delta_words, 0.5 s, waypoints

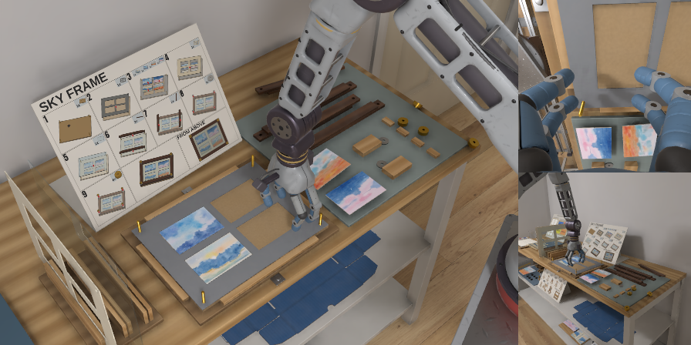R 64 1045 915, 0 100 0, -64 0 77, 67, tips 18 -41 146, 18 42 146, -18 42 147, -18 -42 147. Base. Camera 1919, 0 72 70, 100 0 0

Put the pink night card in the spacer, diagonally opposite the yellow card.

R right 154 down 4 away 90 tipaway 0 open 1t500500500i500500500m500500500r500500500 B500500500
